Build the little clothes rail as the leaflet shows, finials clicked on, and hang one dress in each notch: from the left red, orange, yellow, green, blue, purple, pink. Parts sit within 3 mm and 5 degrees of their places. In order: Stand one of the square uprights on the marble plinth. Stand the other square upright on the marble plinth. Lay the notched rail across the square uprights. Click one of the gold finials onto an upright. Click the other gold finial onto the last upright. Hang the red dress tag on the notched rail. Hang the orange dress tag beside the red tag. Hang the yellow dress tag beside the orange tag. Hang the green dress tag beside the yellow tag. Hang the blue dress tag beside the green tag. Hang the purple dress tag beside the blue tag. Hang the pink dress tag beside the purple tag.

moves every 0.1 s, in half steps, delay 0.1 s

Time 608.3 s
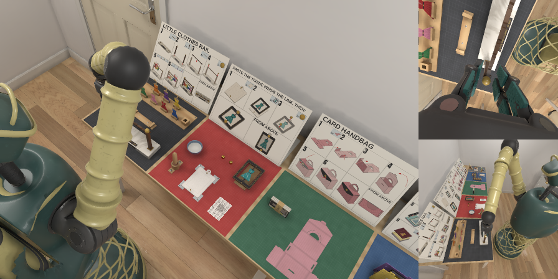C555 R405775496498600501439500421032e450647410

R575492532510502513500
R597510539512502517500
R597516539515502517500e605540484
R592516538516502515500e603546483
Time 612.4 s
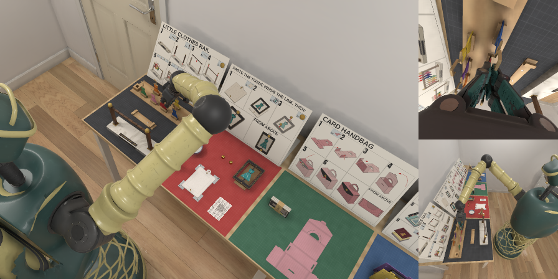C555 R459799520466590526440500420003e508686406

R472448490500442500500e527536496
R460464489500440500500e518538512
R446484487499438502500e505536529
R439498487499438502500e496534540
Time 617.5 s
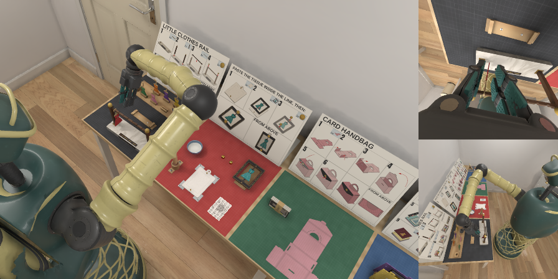C555 R419787511467591473563500422024e500699428

R541498551500558500500e514490480
R543498552501558498500e511488480
R541500551503556500500e507488482
R543500552502558501500e503484484
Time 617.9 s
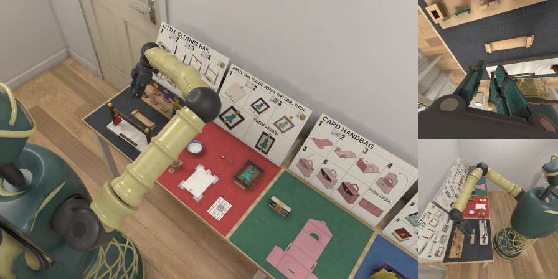C555 R430787523458590492519500402024e502697425

R544498554500558500500e500482487
R544498554501558498500e495478491
R543500552501558498500e488474493
R543500552501558498500e483472496
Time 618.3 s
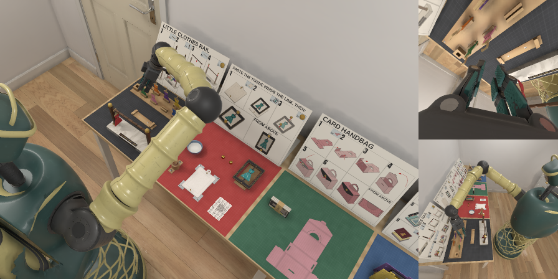C555 R438787534458590508480499402024e500693423

R543500552501558498500e477470500
R539502550501556498500e471468505
R533504542501550498500
R521512525501532498500
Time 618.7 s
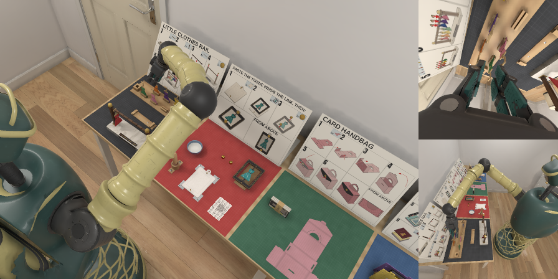C555 R449788546466591526438499422024e495687424

R510516510
R503512503
hold
hold
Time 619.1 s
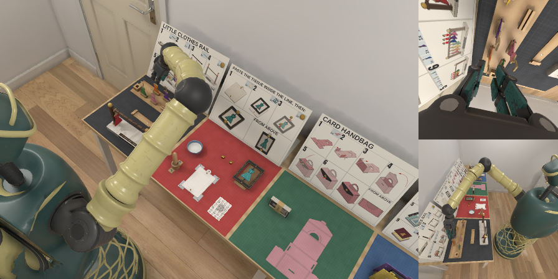C555 R450790547468591528434499425024e494687425

hold
hold
hold
hold
R499524502
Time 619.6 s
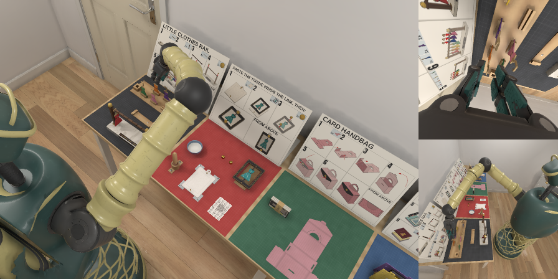C555 R450790547468591528434500425024e493686425

R499552502
R502570501e511536519
R500570500502500501500
R500554500
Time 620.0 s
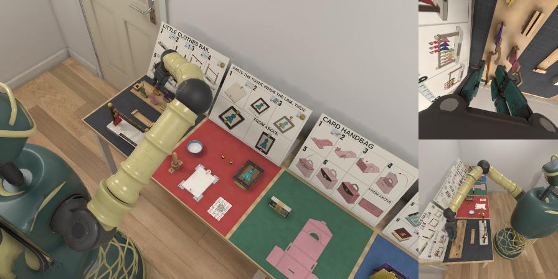C555 R450803548467590528434499425024e495693429

R498536499
R498516499
R498506499
R500500500
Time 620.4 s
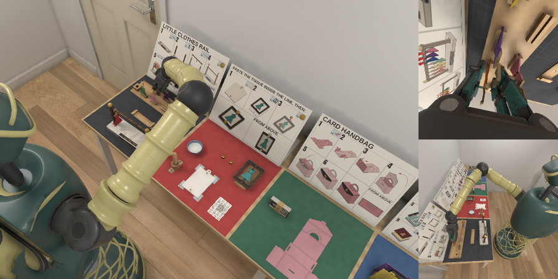C555 R450808547467590528434500425024e495695430

R500500500500500500476
hold
hold
hold
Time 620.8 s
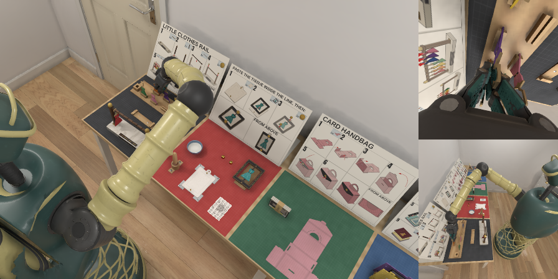C555 R450808547467590528434500425003e495695430

hold
hold
R495478503
R491454508500496500500
R495430506498484499500e507494488
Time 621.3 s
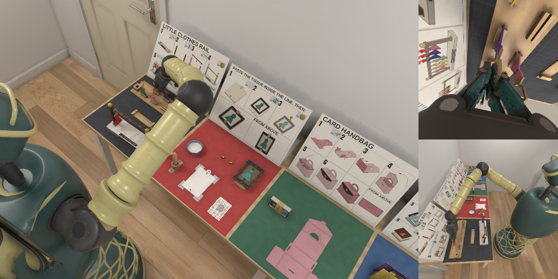C555 R449802548467590527436500423003e494693430

R502414504500470500500
R509404502500462500500
R505404494500458500500
R489426478500452500500e516508490
